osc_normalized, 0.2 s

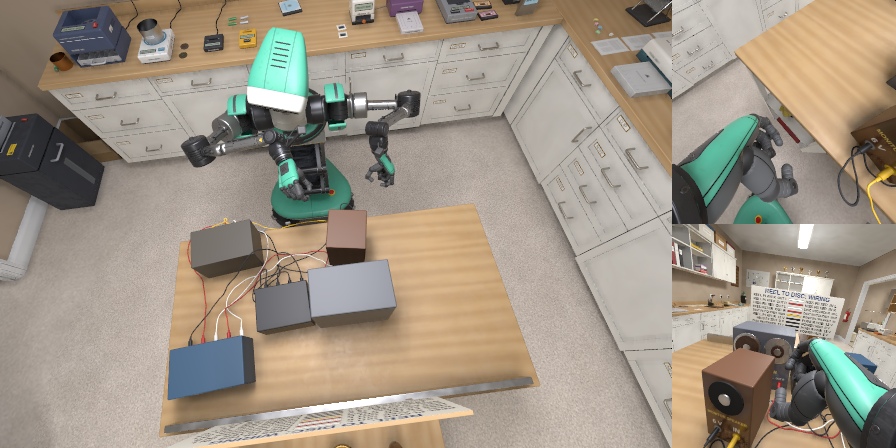R 610 73 261, 46 50 -74, 88 -16 44, 17, tips 17 24 106, 17 70 108, 6 43 74, -10 40 66, -21 39 60. L 500 316 111, 25 -49 -83, -29 -86 42, 17, tips 17 -24 106, 17 -70 108, 6 -44 74, -10 -40 66, -22 -39 59. Base. Camera 1123 149 1110, -43 0 -90, 10 99 -5

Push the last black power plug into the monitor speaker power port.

[-0.197, -0.213, -0.029, 0.011, 0.103, -0.086, 0.63, 0.000, 0.000, 0.000, 0.000, 0.000, 0.000, 0.000, 0.000, 0.000, 0.000, 0.000, 0.000, 0.000, 0.000, 0.000, -0.220, 0.107, 0.057, 0.147, -0.102, -0.099, 0.64, 0.000, 0.000, 0.000, 0.000, 0.000, 0.000, 0.000, 0.000, 0.000, 0.000, 0.000, 0.000, 0.000, 0.000, 0.000, 0.000, 0.000, 0.000]
